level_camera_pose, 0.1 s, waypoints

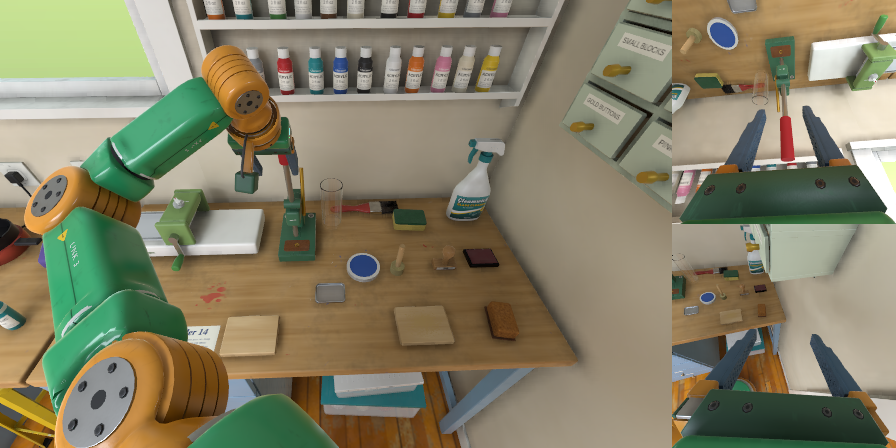R 376 202 -58, 26 64 73, 95 -3 -31, 80. L -108 295 446, -2 83 56, -100 0 -3, 54. Camera 639, 0 70 72, 100 0 0
R594550235526564573595497469080 L473574362498583556400500497054

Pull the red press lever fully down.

done
